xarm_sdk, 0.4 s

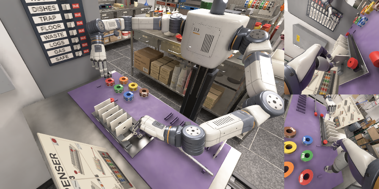R 603 -288 165, 0 0 -100, 53 85 0, 72, tips 15 3 124, 23 90 125, 7 90 126, -10 40 66, -21 39 60. L 712 86 90, 44 -50 -75, 0 83 -56, 0, tips 16 -39 124, 16 -54 125, 6 -45 63, -10 -43 56, -22 -42 51. Base. Camera 930 323 568, -55 -53 -65, -71 70 4
right.set_servo_cartesian([602.8, -288.3, 164.6, -179.9, 0.2, 147.7])
right.set_gripper_position(636)
right.move_thumb(14.6, 3.2, 124.1)
right.move_index(23.4, 90.1, 125.4)
right.move_middle(6.6, 89.9, 125.7)
right.move_ring(-10.1, 40.2, 65.9)
right.move_little(-21.1, 38.7, 59.9)
left.set_servo_cartesian([712.4, 86.2, 90.5, -143.3, 21.3, -164.6])
left.set_gripper_position(0)
left.move_thumb(15.5, -39.5, 124.0)
left.move_index(16.4, -53.9, 125.0)
left.move_middle(6.5, -44.8, 63.1)
left.move_ring(-9.9, -42.8, 55.8)
left.move_little(-21.7, -41.7, 50.6)
base.move(0.0, 0.0, 0.0)

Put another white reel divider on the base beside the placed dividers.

right.set_servo_cartesian([602.8, -288.4, 164.5, -179.9, 0.2, 147.7])
right.set_gripper_position(632)
right.move_thumb(14.7, 3.3, 124.1)
right.move_index(23.4, 90.3, 125.4)
right.move_middle(6.6, 90.1, 125.7)
right.move_ring(-10.2, 40.6, 64.9)
right.move_little(-20.9, 38.6, 60.0)
left.set_servo_cartesian([712.6, 73.1, 93.8, -156.3, 23.9, -169.6])
left.move_thumb(17.3, -47.7, 121.5)
left.move_index(17.5, -45.8, 121.9)
left.move_middle(6.5, -44.7, 62.9)
left.move_ring(-10.0, -43.0, 55.7)
left.move_little(-21.3, -41.8, 50.5)
base.move(0.0, 0.1, 0.0)
